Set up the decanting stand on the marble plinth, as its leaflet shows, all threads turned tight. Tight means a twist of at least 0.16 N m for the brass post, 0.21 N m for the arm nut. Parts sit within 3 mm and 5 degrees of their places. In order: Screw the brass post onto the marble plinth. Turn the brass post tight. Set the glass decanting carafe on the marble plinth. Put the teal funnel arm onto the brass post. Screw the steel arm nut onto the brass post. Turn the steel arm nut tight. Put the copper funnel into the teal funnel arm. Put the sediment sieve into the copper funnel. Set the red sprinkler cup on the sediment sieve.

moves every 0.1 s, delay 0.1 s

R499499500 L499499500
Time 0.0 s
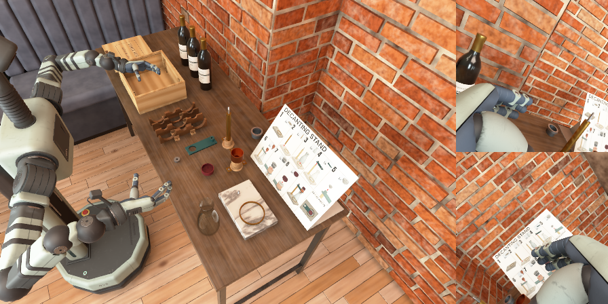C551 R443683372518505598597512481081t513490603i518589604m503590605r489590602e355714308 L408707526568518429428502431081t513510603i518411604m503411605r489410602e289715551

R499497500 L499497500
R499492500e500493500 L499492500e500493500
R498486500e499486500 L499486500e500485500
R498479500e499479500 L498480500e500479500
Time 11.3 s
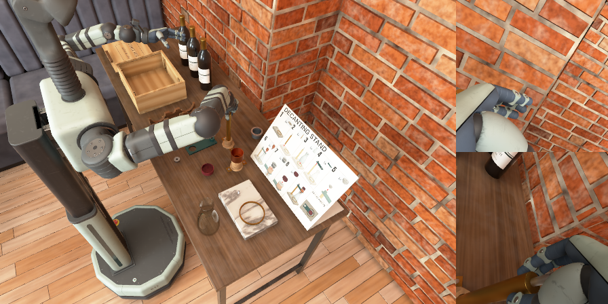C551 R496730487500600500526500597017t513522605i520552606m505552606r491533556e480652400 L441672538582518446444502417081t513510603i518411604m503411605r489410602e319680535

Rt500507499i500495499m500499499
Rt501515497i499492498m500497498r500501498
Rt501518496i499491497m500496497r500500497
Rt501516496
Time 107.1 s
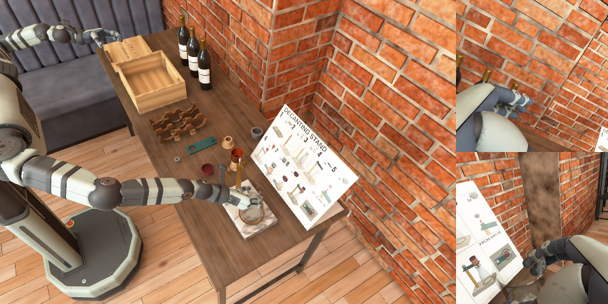C551 R520734392559555560570502429043t514512605i521566605m506567605r492536547e415679357 L374673535582518446445502417081t513510603i518411604m503411605r489410602e252680532

Rt499499500i500501500m500501500r500499500
Rt499499500
Ri500501500m500501499
R498499500t500498500i500501500m500502500
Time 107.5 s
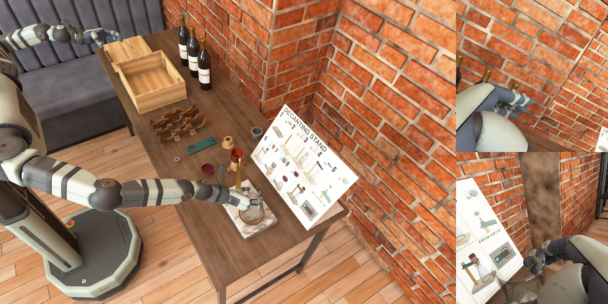C551 R520735392558556560571502429046t514510605i520568605m506569605r492535547e414680357 L374673535582518446445501417081t513510603i518411604m503411605r489410602e252679532

Rt500495500i500505500m500505500r500500501
Rt499492500i500508500m500508500r500499504
Rt499490500i500511500m500510500r500498505
Rt499491500i500509500m499508500r500498505
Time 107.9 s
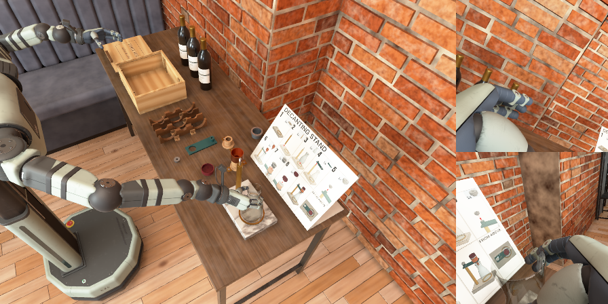C551 R520735392558555560571502429061t513503605i520576605m506577605r492534550e414680357 L374672535582518446445502417081t513510603i518411604m503411605r489410602e252680532

Rr500500504
Rr500500503
hold
Ri499500500
R496496497r500500501
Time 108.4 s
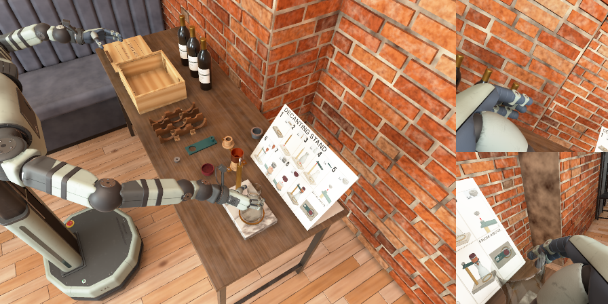C551 R520735392558555560571502429072t512497605i521581605m505581605r492533555e414680357 L374672535582518446445502417081t513510603i518411604m503411605r489410602e252679532

R492493493
R484487485
R475481477
R469479477499493501500
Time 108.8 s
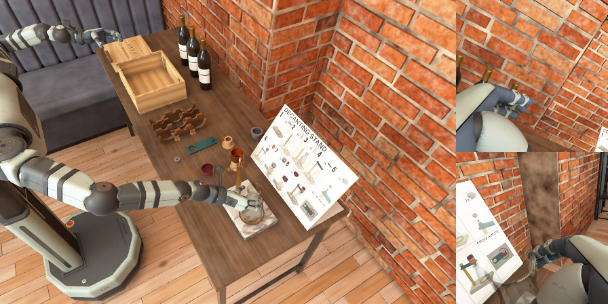C551 R517732389558555560570502429072t512497605i520581605m505581605r492533555e413677351 L374673535582518446445501417081t513510603i518411604m503411605r489410602e252680532

R467481485497483503500
R469487496495473504500
R474493507493466504500
R478497514492461504500
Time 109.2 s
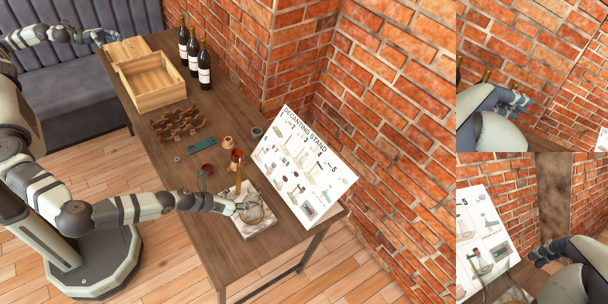C551 R504724383543559568584502445072t512497605i520581605m505581605r492533555e404671334 L374672534582518446445502417081t513510603i518411604m503411605r489410602e252679532

R479498516492460503500
R478497518491460502500
R477497519491461500500
R476497520492460499500
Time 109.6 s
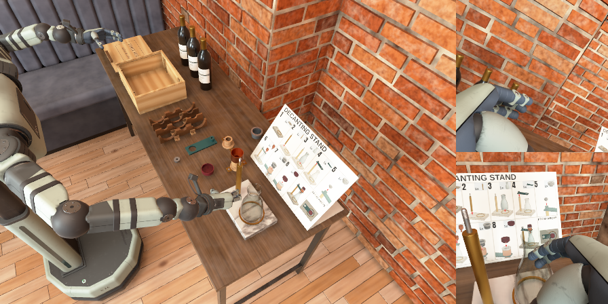C551 R493724389500569572600502498072t512497605i520581605m505581605r492533555e404668334 L374673535582518446445501417081t513510603i518411604m503411605r489410602e252679532

R476497520492460498500
R477497521492461497500
R476497521492461495500
R475497521493461494500
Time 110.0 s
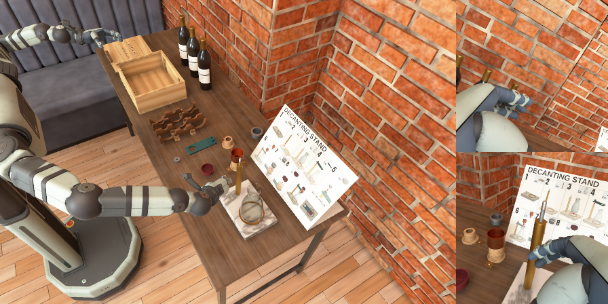C551 R481724398463579549581502558072t512497605i520581605m505581605r492533555e412664350 L374672535582518446445502417081t513510603i518411604m503411605r489410602e252679532

R474497521494460494500
R474498521495460493500
R474499521496460492500
R474501520498461492500
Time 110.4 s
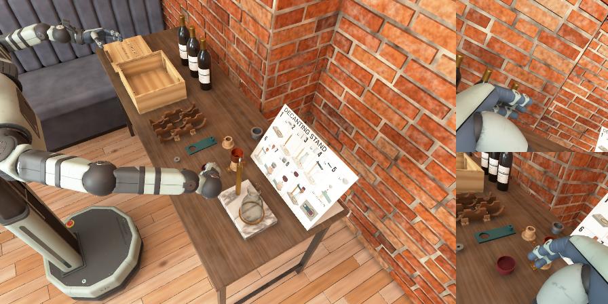C551 R472724404452585521542501591072t512497605i520581605m505581605r492533555e416663361 L374672535582518446445502417081t513510603i518411604m503411605r489410602e252679532

R474503519499461492500
R475506518499461492500
R476508517500461492500
R476511516502461492500e501501529
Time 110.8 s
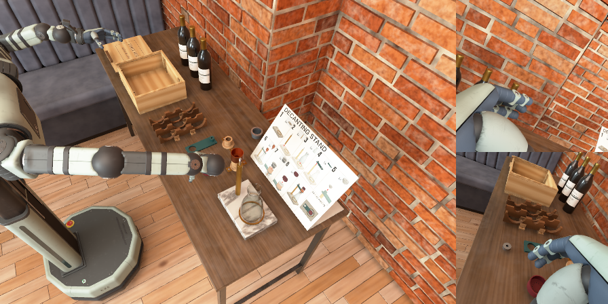C551 R462726411459591493486501599072t512497605i520581605m505581605r492533555e418662374 L374673535582518446445502417081t513510603i518411604m503411605r489410602e252680532

R477514515503461493500e499499528
R478516514504461493500
R479518513505460494500
R481520511506460495500
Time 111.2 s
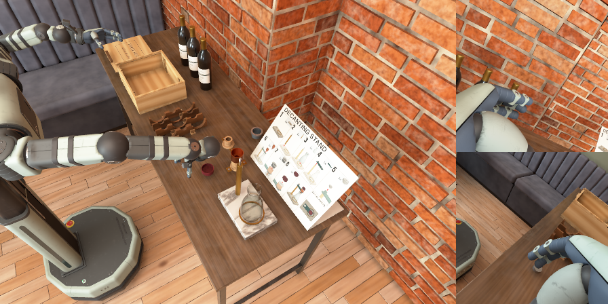C551 R453732417477595479435501576072t512497605i520581605m505581605r492533555e418661385 L374673535582518446445502417081t513510603i518411604m503411605r489410602e252680532

R482523510507461496500
R482523510507461497500
R482523510508461498500
R482523510508461499500
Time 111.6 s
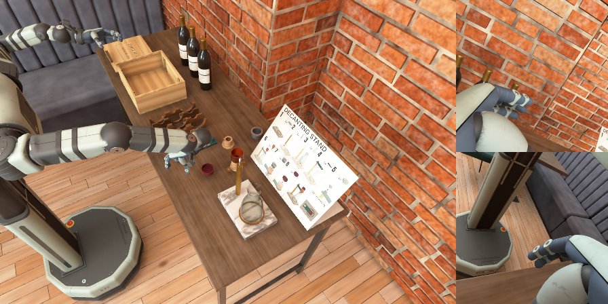C551 R446741422495598482404500528072t512497605i520581605m505581605r492533555e416663396 L374673535582518446445502417081t513510603i518411604m503411605r489410602e252680532

R483523509508461500500
R484522508507464501500
R487519507506468502500
R490514505505476502500
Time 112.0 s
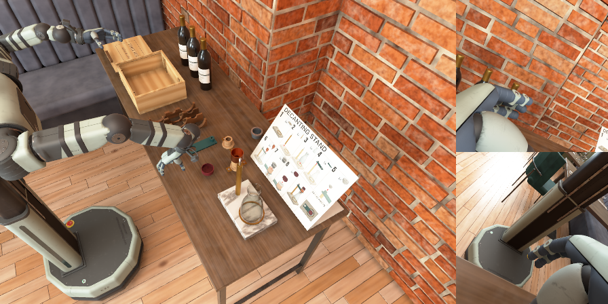C551 R439752427501600495405499468072t512497605i520581605m505581605r492533555e411668409 L374673535582518446445501417081t513510603i518411604m503411605r489410602e252680532

R493509503503484501500
R495505501502491501500
hold
R499499498500500500500
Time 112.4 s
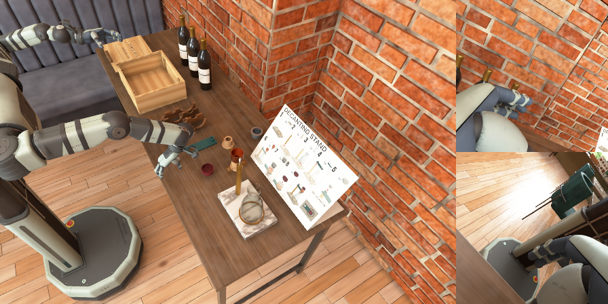C551 R436756428500600499414499449072t512497605i520581605m505581605r492533555e410670413 L374673535582518446445501417081t513510603i518411604m503411605r489410602e252680532

hold
hold
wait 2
R500500498
hold
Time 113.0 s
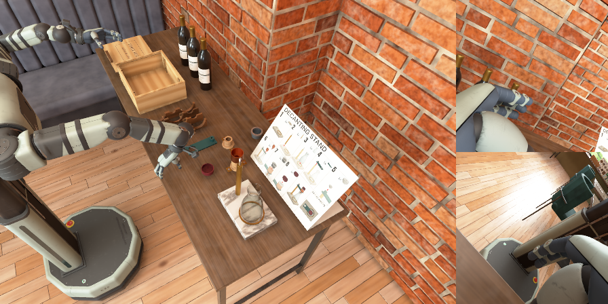C551 R436756428500600499414499449072t512497605i520581605m505581605r492533555e410670413 L374673535582518446445501417081t513510603i518411604m503411605r489410602e252680532

hold
hold
B502501500
B509504500
B518508500
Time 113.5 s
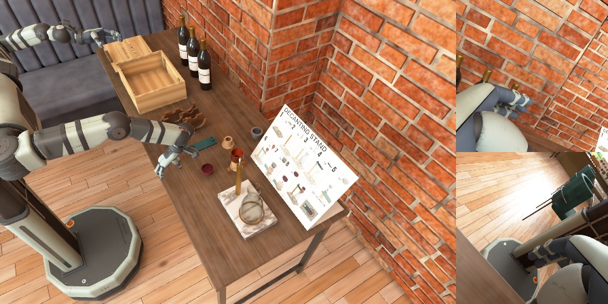C551 R437756428500600499414499449072t512497605i520581605m505581605r492533555e410670413 L374672535582518446445502417081t513510603i518411604m503411605r489410602e252680532

B527512500
B535516500
B542519500
B547521500
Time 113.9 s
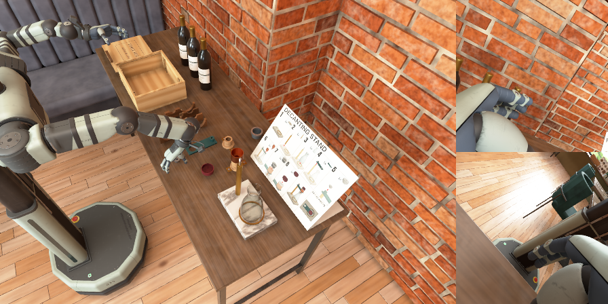C551 R443756437500600500414500449072t512497605i520581605m505581605r492533555e417671422 L381672544582518446445502417081t513510603i518411604m503411605r489410602e259679542

B551523500
B554524501
B554525501
B554525500
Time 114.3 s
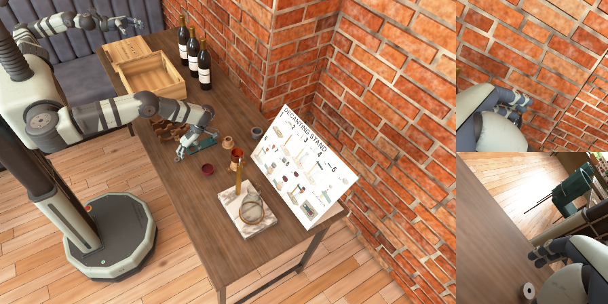C551 R457756456500600499414499449072t512497605i520581605m505581605r492533555e430670440 L394673563582518446445501417081t513510603i518411604m503411605r489410602e272680560

B553524500
B549522500
B544519500
B537517500
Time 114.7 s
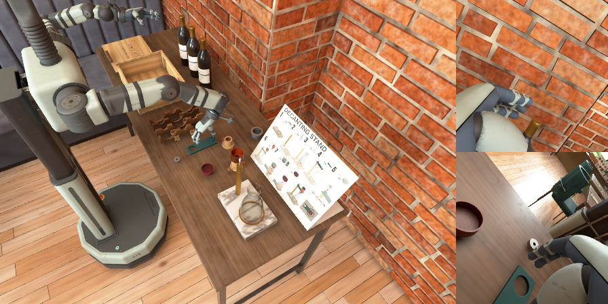C551 R471756477500600499414499449072t512497605i520581605m505581605r492533555e444670460 L408673583582518446445501417081t513510603i518411604m503411605r489410602e286680580

B530513501
B521510500
B513506500
hold
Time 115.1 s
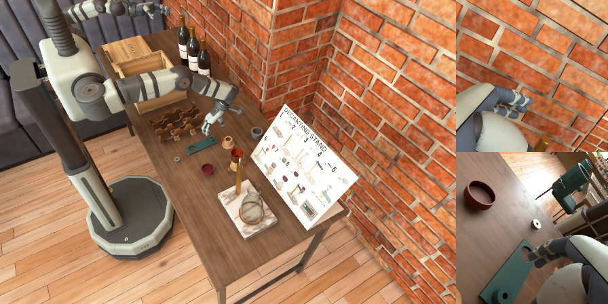C551 R480756488500600499414499449072t512497605i520581605m505581605r492533555e453670472 L417673595582518446445501417081t513510603i518411604m503411605r489410602e294680591

hold
hold
hold
hold
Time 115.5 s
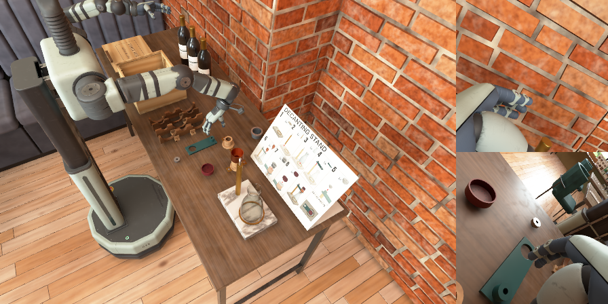C551 R480756489500600499414500449072t512497605i520581605m505581605r492533555e453670473 L417672595582518446445502417081t513510603i518411604m503411605r489410602e295680593

hold
hold
hold
hold
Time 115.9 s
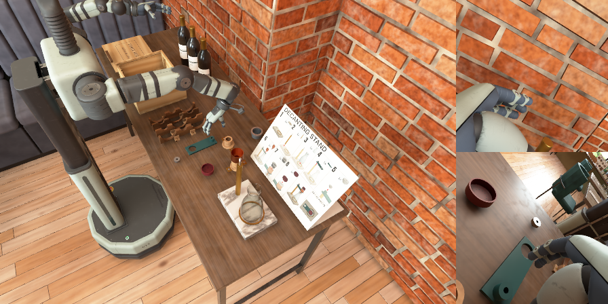C551 R480756489500600499414499449072t512497605i520581605m505581605r492533555e453670473 L418673596582518446445501417081t513510603i518411604m503411605r489410602e295680593

hold
R496504499i500499500m500499500
R493511500t500503500i500496500m500495500
R489521500501501500500t500507500i500492500m500492500
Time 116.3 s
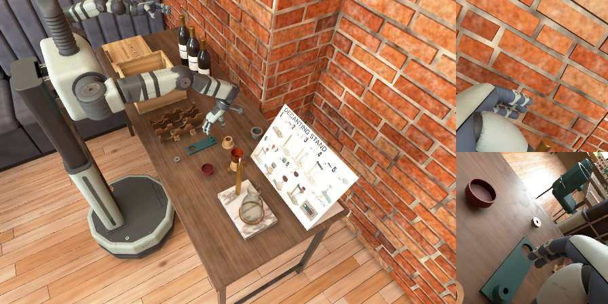C551 R480757489500600499414500449072t512497605i520581605m505581605r492533555e453670473 L417673596582518446445502417081t513510603i518411604m503411605r489410602e295680593

R486529500t500509500i500490500m500490500
R488529500t500510500i500490500m500495500
R493525500t500508500i500496500m500495500
R497519499t500502500i500497500m500496500
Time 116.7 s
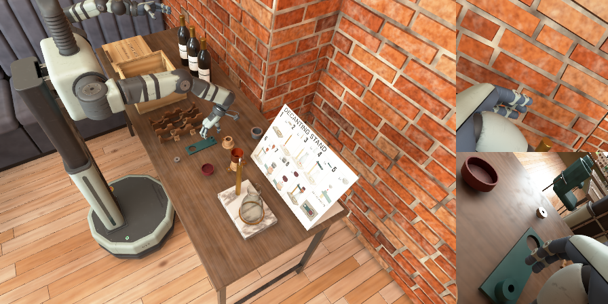C551 R475768490500600500414500449051t513507605i519569605m505572605r492533555e452679475 L417673596582518446445501417081t513510603i518411604m503411605r489410602e295680593

R498513499t500502500
R499506499t500500499m500499500
Rt500506499i500496499m500498499r500500499
R499500498t500500499i501500500m500499500r500501500
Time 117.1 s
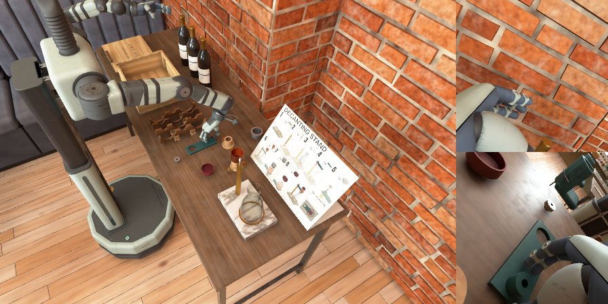C551 R475773490500600500414500450046t513510605i519568605m505568605r492533555e451683474 L417673596582518446445501417081t513510603i518411604m503411605r489410602e295680593

Rt500501500
Rt500501500i500499500m500499500r500500501
Rt500505500i500495500m500495500
hold
Rt500505500i500495500m500495500
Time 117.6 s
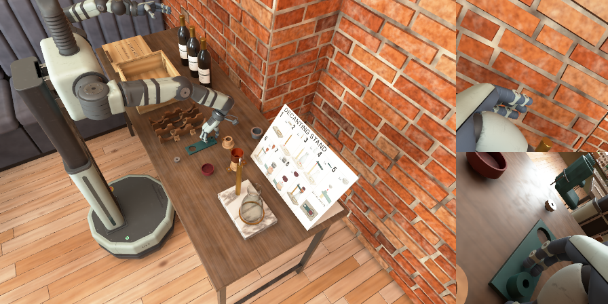C551 R475774490500600500414500449040t513513604i520565605m505566605r492534556e451683474 L417673596582518446445501417081t513510603i518411604m503411605r489410602e295680593

Rt500504500i500495500m500495500
Ri500495500m500495500
Rt500503500i500495500m500496500
Rt500503500i500495500m500495500
